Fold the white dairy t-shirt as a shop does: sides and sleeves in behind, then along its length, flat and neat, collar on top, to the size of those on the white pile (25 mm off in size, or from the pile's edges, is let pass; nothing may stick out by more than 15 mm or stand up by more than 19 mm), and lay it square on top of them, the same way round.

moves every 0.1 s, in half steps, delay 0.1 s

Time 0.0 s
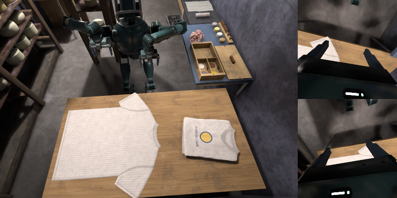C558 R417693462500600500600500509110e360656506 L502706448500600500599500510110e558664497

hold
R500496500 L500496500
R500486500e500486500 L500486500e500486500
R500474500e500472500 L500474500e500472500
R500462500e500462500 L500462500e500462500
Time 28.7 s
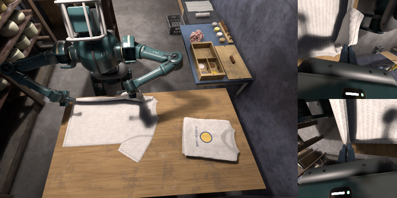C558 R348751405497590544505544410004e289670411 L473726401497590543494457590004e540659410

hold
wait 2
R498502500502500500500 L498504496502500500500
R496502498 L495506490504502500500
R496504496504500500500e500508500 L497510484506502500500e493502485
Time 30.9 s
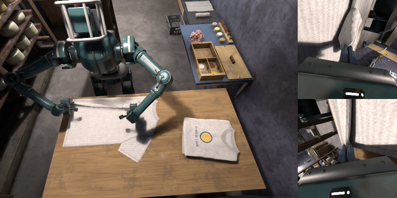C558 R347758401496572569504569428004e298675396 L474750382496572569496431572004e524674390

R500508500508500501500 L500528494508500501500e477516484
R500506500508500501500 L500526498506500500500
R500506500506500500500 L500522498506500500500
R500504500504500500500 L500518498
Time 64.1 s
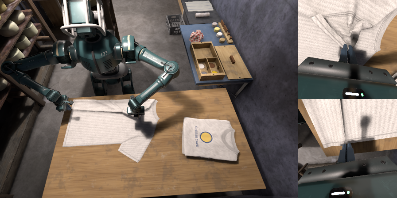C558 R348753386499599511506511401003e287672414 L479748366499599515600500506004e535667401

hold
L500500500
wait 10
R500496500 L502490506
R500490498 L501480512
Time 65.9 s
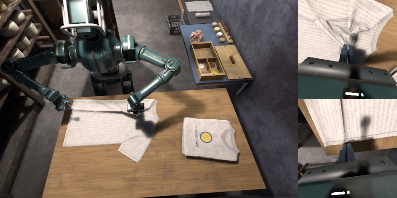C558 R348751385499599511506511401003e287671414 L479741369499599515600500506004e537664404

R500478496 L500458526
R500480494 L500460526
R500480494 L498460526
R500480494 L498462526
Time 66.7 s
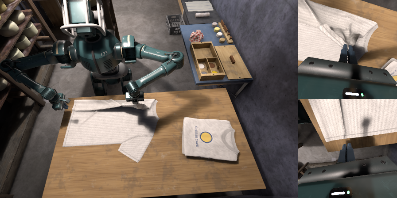C558 R348742382499599511506511401003e287669415 L479725380499599514600500506004e542659412

R500494498 L499488508
hold
L502500500
hold
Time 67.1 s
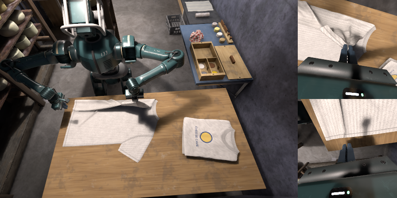C558 R348741382499599511506511401003e287669415 L479722382499599515600500506004e542658414

hold
hold
hold
B493500500
B479500500
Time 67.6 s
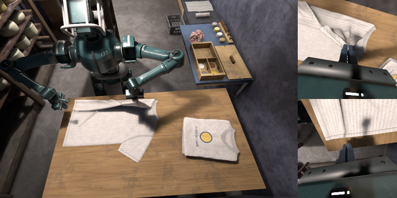C558 R348741382499599511506511401003e287669415 L479722382499599515600500506004e542658414

R500500504500500500500 B463500500
R500498506 B452501500
B448501500
L500500500 B452501500
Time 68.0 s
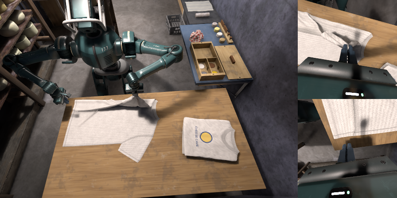C558 R347741396499599511506511401003e286669429 L478722396499599515600500506004e541658428

B461500500
B476500500
B491500500
hold
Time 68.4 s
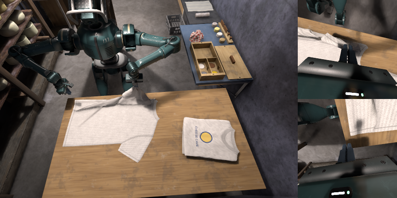C558 R346740414499599511506511401003e285669446 L477721414499599514600500506004e540658445

hold
hold
hold
hold
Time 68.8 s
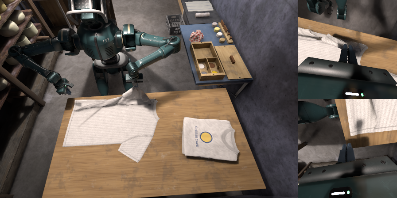C558 R346741413499599511506511401003e285669446 L477722413499599515600500506004e540658445

hold
hold
hold
hold
hold
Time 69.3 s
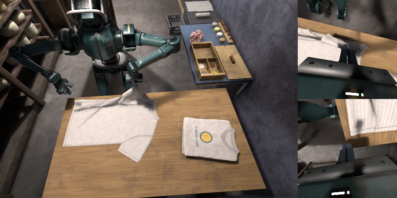C558 R346741413499599511506511401003e285669446 L477722413499599515600500506004e540658445

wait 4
L500494504504500500500
L497486508510500501500
L497480508514500501500
L497478510516500501500
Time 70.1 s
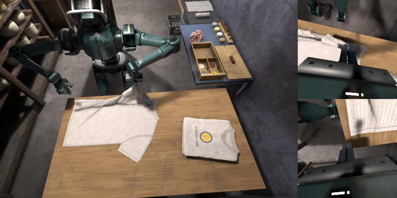C558 R346741413499599511506511401003e285669446 L477720414498598520600501506004e540658444

L497474512516500499500
L495472514518500499500
L495472514520500501500
L497472514520500501500
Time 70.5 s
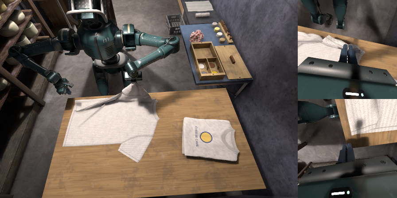C558 R346741413499599511506511401003e285669446 L476714417498595532600500506004e539656442

L497474514518500499500
L497476512516500501500
L497480510514500501500
L497484508512500501500
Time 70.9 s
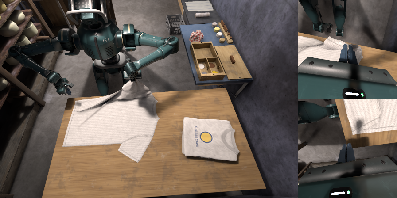C558 R346741413499599511506511401003e285669446 L475708420497590544600500506004e537655440

L500490504
hold
L500500500
hold
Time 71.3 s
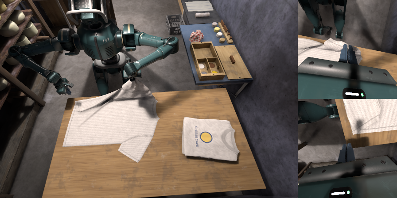C558 R346741413499599511506511401003e285669446 L475707420497588548600500506004e536655439

hold
hold
hold
hold
hold
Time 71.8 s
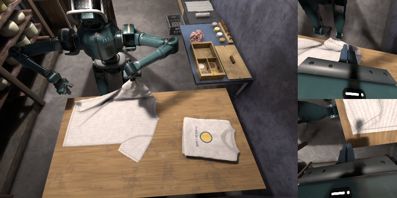C558 R346741413499599511506511401003e285669446 L475707420497588548600500506004e536655439

hold
R502502496500500500524
R505504492500498500500
R509506489498496500500
R513508483496496500500
R516512475496494500500
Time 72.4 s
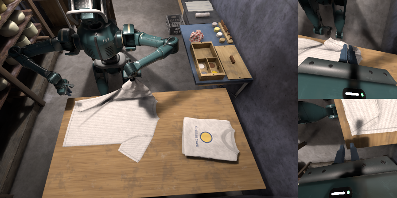C558 R347741412499599511507511401022e286669444 L475707420497588548600500506004e536655439

R520516469496492500500
R524518466496490498500
R525518464496490498500
R527518462494490500500
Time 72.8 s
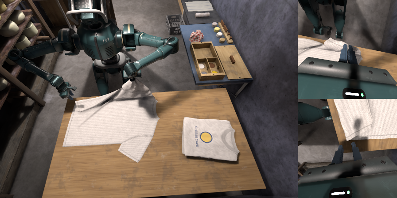C558 R351745405499600508513508401027e290669436 L475707420497588548600500506004e536655439

R529518460494490500500
R527518462496490498500
R525518464494490498500
R524518466494490500500
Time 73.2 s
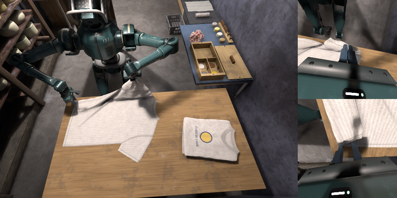C558 R357749397499600505521505402027e295670428 L475707420497588548600500506004e536655439

R522516467496492500500e524502470
R518512473496494500500e522500475
R513510479496494500500e517500481
R511508487
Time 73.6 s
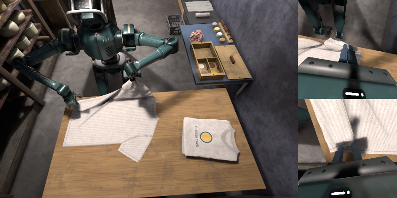C558 R362752390499600501527501404027e300671421 L475707420497588548600500506004e536655439

R507504490498498498500
hold
hold
hold
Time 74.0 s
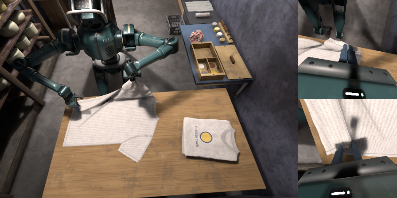C558 R363754388500600500529500404027e302671420 L475707420497588548600500506004e536655439

R498506498
R496514498
R494524496
R494532496
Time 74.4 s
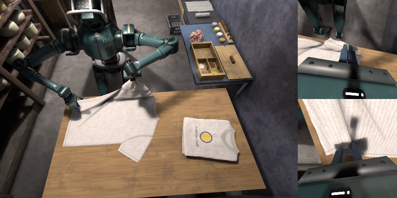C558 R363756387500600500529500404027e302672420 L475707420497588548600500506004e536655439

R492536495
R492534495
R494526496
R498516496
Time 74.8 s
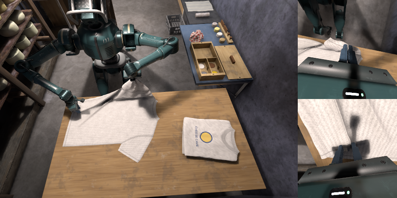C558 R361763386500600500529500404027e302675419 L475707420497588548600500506004e536655439

R498508498
hold
hold
hold
R500500502500500500494
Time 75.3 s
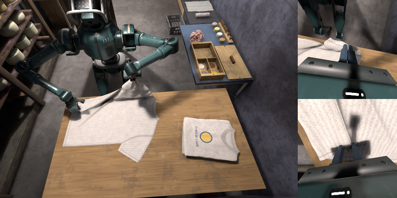C558 R361764386500600500529500404027e303676419 L475707421497588548600500506004e536655439

R498500504500500500490
R498500506
R498502504500500502495
R498502504
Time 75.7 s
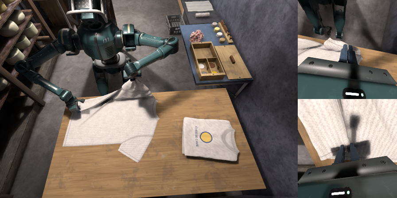C558 R361764387500600500529500404013e302676419 L475707421497588548600500506004e536655439

R500500506500500500494
R497500508500500500494
R497500508
hold
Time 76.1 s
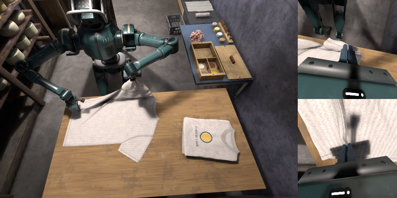C558 R360764388500600500529500404004e302676420 L475707421497588548600500506004e536655439

R500502502
hold
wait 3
R498494502
R496486504
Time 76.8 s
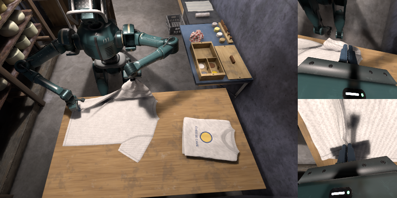C558 R360764388500600500529500404004e302676420 L475707420497588548600500506004e536655439

R494480506
R492476505
R491474507
R494476506
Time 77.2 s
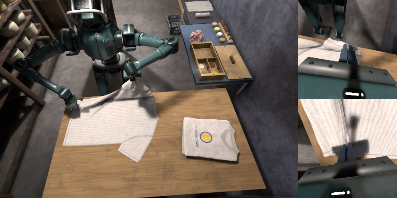C558 R359761390500600500529500404004e300674422 L475707420497588548600500506004e536655439

R494480506
R494484504
R498490502
hold
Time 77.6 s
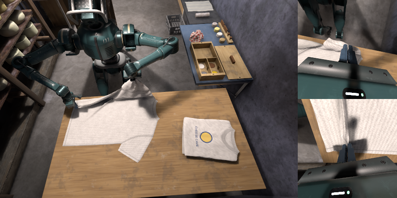C558 R357756391500600500529500404004e297673425 L475707420497588548600500506004e536655439

R500500500
hold
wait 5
R498494502 L500500506502500500500
R498488506502502500500 L499502512502502500500
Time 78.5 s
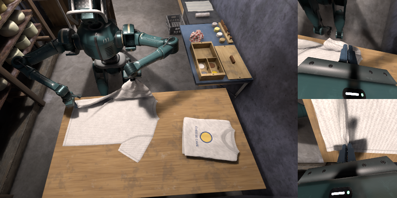C558 R357756391500600500529500404004e297673425 L475707420497588548600500506004e536655439

R495484510 L499502518502504502500e504496506
R495482512502502500500 L499502520502504502500
R495480514504504500500 L499502520504504502500
R493480516504504500500 L498504522504504502500
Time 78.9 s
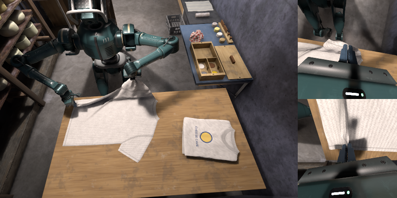C558 R357752393500600501527501404004e296671426 L475707424497587549600501504004e537655440

R493480518504504500500 L498504526504504504500
R492478522504504500500 L498504528504504504500
R490478523504504502500 L500506528504504504500
R490480527504506502500 L500508530504506504500
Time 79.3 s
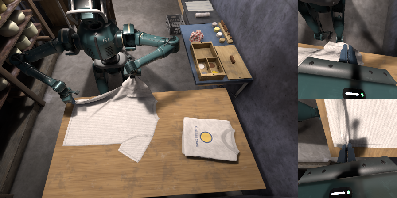C558 R355748397500600504524504403004e294670429 L474708429496586552600504501004e539656442

R490482531506506500500 L498510532506506504500
R492484534506506500500 L498510532506506504500
R490486533506506500500 L498510532504506504500
R490488535506506500500e488492523 L498512532504506504500
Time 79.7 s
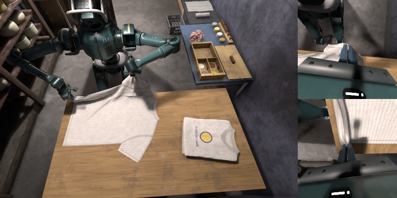C558 R353744403499600508520508402004e291669434 L474710436496584555600507496004e540658444

R489492537504506502500 L498514532506506504500
R489496537504506502500 L498516532506506504500
R489500537506506500500 L498516530506506504500e504504506
R489504537506506500500 L498516528504506504500
